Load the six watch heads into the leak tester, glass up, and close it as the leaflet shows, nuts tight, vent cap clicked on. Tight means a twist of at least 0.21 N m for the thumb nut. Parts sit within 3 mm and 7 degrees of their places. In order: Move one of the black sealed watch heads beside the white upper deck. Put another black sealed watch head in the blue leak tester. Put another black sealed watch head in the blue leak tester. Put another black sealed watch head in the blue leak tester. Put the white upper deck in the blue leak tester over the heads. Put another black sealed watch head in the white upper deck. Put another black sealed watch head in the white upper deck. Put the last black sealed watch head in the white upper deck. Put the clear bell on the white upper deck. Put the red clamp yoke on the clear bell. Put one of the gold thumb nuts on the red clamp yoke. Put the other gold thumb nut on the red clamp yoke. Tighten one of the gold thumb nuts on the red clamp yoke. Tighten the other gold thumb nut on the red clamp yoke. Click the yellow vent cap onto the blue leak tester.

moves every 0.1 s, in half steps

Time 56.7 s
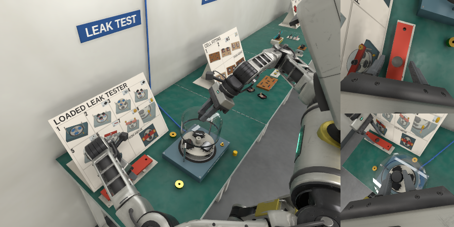C540 R526627396443582495490499600030e608588450 L459667363523593529578500437066e492617291

R502532498
R502512500
hold
hold
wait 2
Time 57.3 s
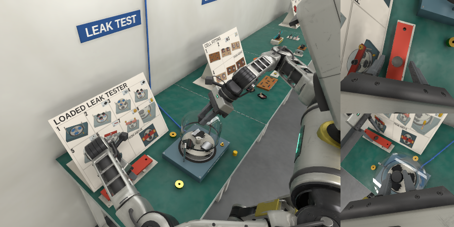C540 R526630396443582495490499600030e609591450 L459667363523593529578500437066e492617291

R498512502 L500510498500502500500
R496528501 L502518498
R498536502498498502500 L504520501
R500538502 L504514501
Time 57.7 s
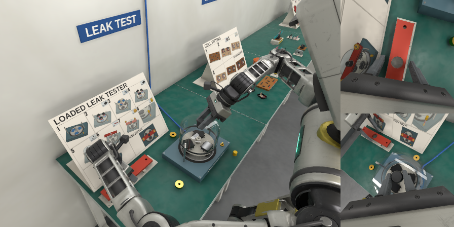C540 R526635396443582494490500599030e609593450 L460670363524593529577500436066e493618291

R500546500500500500500 L502508498
R500550498 L500504498500500500460
R500540498 L500502500500500500460
R502524500 L500500500498500500460
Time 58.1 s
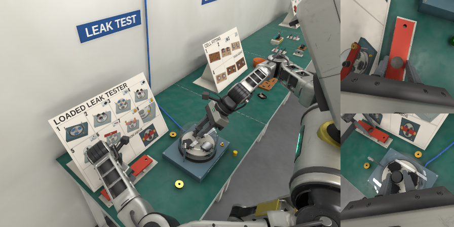C540 R526646396443582494490500599030e609599450 L460671363524593529577500436046e493619291

R502510500 L500500500500500500490
R500504500500500500516 L500496500500500500490
L500478500500500500490
L500458502
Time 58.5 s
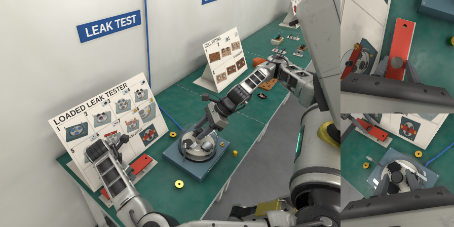C540 R525647396443582494490500599046e609600450 L460669363524593529577500436046e493618291

L500456500
L500464500
L500480500
hold
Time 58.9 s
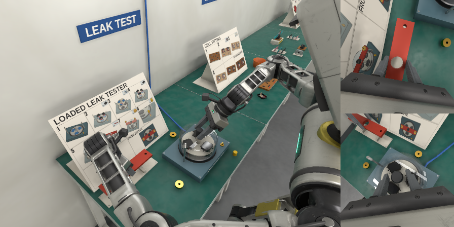C540 R525647396443582494490500599046e609600450 L460662363524593529577500436046e492615291

hold
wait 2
R500476500e500478502 L519484509
R497448504500496498500e500466502 L541468519
R485430516505480495500 L558454528
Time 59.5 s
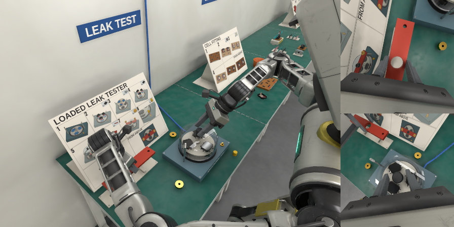C540 R525642396443582493488500599046e609596450 L464659365524593529577500436046e492615290

R469426529508462489505 L567448534
R455442539508448487500 L567448534
R447466546509438485500 L564452531
R443494551508430487500 L566456532
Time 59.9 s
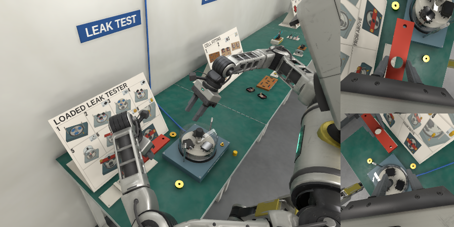C540 R516630405456588480453497588051e604590449 L479648372523593529577500436046e491613291

R440524553506426491500 L569456534
R445552551503430492500 L575458537
R451574546501438496500 L580462540
R464592534500452498500 L582468543
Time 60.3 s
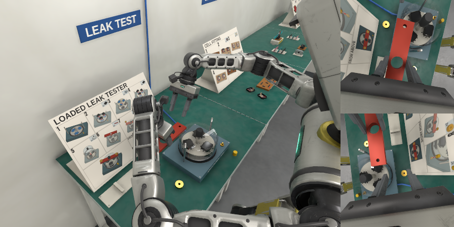C540 R504639416477590464415500553051e588595444 L495639381524593529577500436046e492611297

R480606521502472500500 L584476543
R492608511502488500500 L586484541e516502549
R497600506 L588486544e519504552
R499578504 L586490543
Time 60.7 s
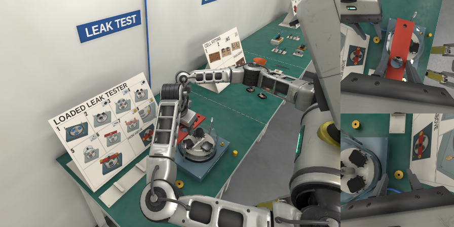C540 R501662418483590461409500541051e582606440 L515635390524593529577500436046e495611308

R500552502 L580496540
R500528500 L562504529
L532516516
L509516506
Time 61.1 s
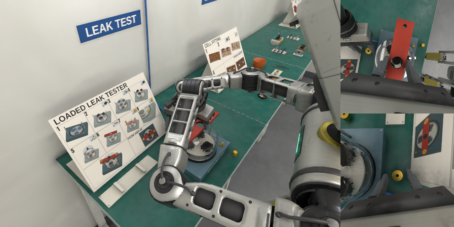C540 R501669419483590461409500541051e582609439 L528636397524593529577500436046e499611315

L502508500
hold
hold
hold
hold
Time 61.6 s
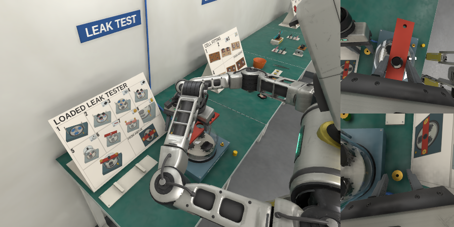C540 R501669419482591461409500541051e582609439 L528638397524593529577500436046e499612315

R502512500 L500510500
R502522500 L500522500498498502500
R502524498 L500526500
R502516500 L502524500500500500500
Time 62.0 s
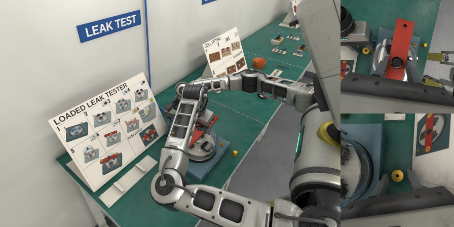C540 R501673418483590461409500541051e582611438 L528642397523593528578500437046e499614315

R500508500 L500524498
R500504500502500500460 L500524498
R500502500502500500460 L500520500
R500500500500500500464 L500514500
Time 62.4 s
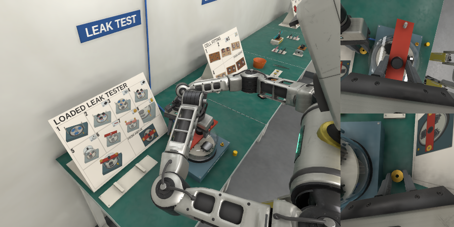C540 R501674419482591462409499541030e582611438 L528647397523593528577500437046e500616314

L500510500
R500496500 L500506500500500500514
R500478500
R500458500 L500504500
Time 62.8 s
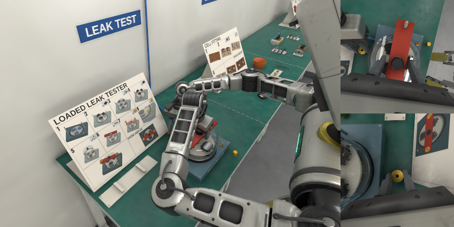C540 R501671418482591462409500541030e582611439 L528648397523593528577500437060e500617314

R500456500
R500468500
R500484500
hold
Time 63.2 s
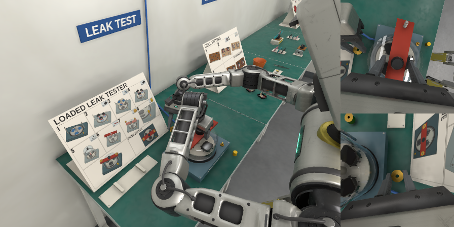C540 R501665419482591462409499541030e583607440 L528648397523593528577500437060e500617314

hold
R500500500
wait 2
L500498500498502502500
L500496500495502505460
L502496500495500503460
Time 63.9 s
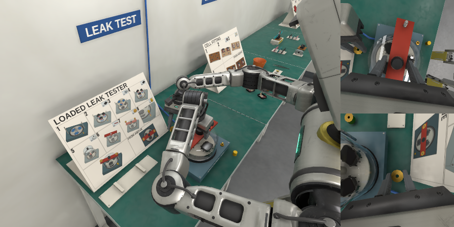C540 R501665419482591462409500541030e583607440 L528648397521594526577500436046e500616315

L502498502498500502460
L500498502500500500490
L500498502502500500490
L500500502502500498490
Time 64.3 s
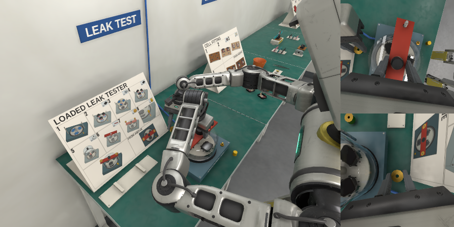C540 R501665418482591462409500541030e583608440 L528648397521594525577500436046e500615315

L500500502
L498498500
L498498498
L500500498502500498500
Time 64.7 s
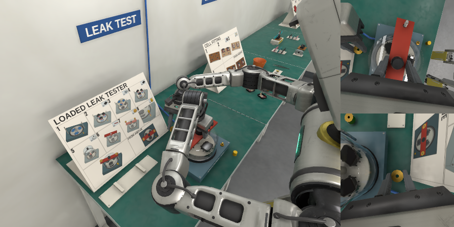C540 R501665419482591462409500541030e583608440 L528648397522594526577500436046e500616315

L502500498
L504498499
L504498501
L502500502
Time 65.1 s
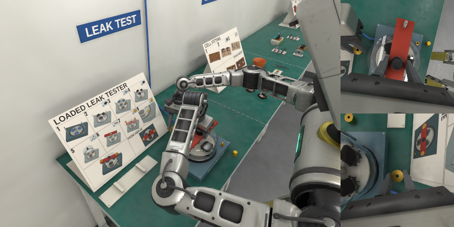C540 R501665419482591462409500541030e583608440 L528648397522594527577500436046e500616315

L499500504
L499500504502500498500
L498498502
L500498500
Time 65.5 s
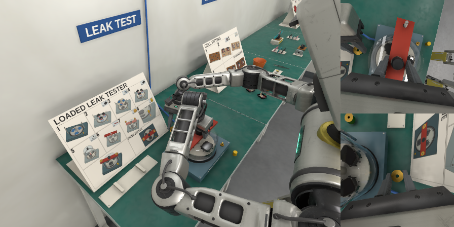C540 R501665418482591462409500541030e583608440 L528648397523593527577500436046e500617314

L500500498502500498500
hold
L500500500500500500514
L500500500500500500500
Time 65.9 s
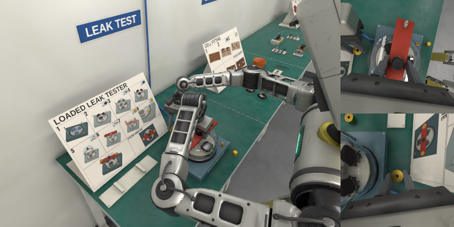C540 R501665419482591462409500541030e583608440 L528648397523593528577500436059e500617314

hold
hold
L500500500
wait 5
R500472500 L499478496500498500500
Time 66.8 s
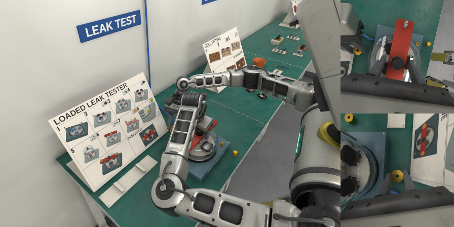C540 R502665418483591462409500541030e583608440 L528648397524593528577500436060e500617314

R502442500500502500500 L494456487500490500490
R508416499500506500500e514454515 L480450462500472502500
R521402497500514500500 L466456437500454502500
R545406496500530498500 L457468418498440502500e474502429
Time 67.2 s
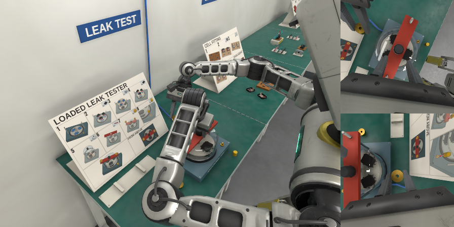C540 R505646418479591464413499549030e587599443 L522638387514593533591501459050e495614307

R572422492498548500500 L454484411500434502500
R593450492498560500500 L454508411502434500500
R605474492498568500500 L456528413504436499500
R609486490498572500500 L459550420506442499500
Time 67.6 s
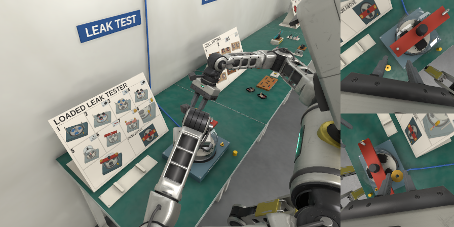C540 R526636417464591477445499584030e611593450 L513641367496592539600501507050e492617286

R611492491498572498500 L464566429506448499500
R601496493498564498500 L473582445506460499500
R584502496500554498500 L480590460504472499500
R553514497500534498500 L490588478502486500500
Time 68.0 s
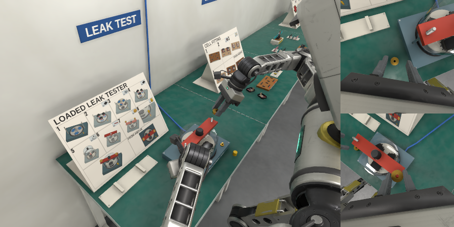C540 R545635415458591493484500599030e633592449 L507656357487591540594499533050e496626267

R522522500500514500500 L497578493500496500500
R506516501500504500500 L498556500
L500532500
L500514498
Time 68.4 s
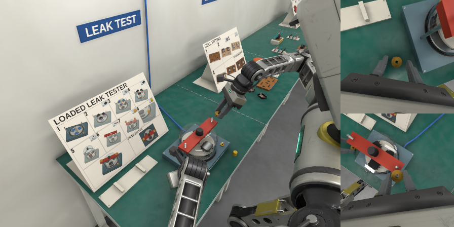C540 R548638415458591496490500600030e636593449 L507670356486591540594499535050e500631264

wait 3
R500500500
hold
hold
R486502500 L502510502500498502500
R474504498 L502520502
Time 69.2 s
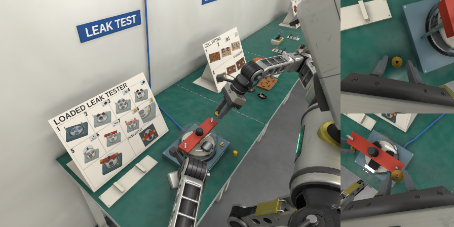C540 R547638415458591496490500600030e634593449 L507670356485591540594500535050e500631264

R472504497 L500522500
R476502498 L502516500
R486502500 L502510500
L500504500500500500460
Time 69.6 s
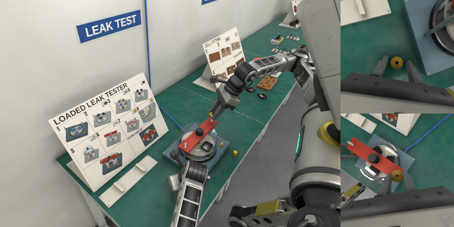C540 R542639414458591496490500600030e629593450 L507674356485591540593500536050e501633264

R500510500 L500500500500500500460
R502520500 L500498500500500500462
R502524500
R500520500 L500496500
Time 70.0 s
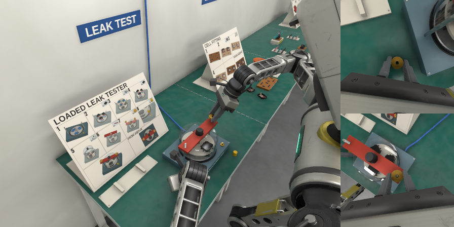C540 R542643415458591496490500600030e629594450 L507674356485591539593500536031e501633264

R500512500 L500478500
R500504500 L500460500
L500460500
L500468500
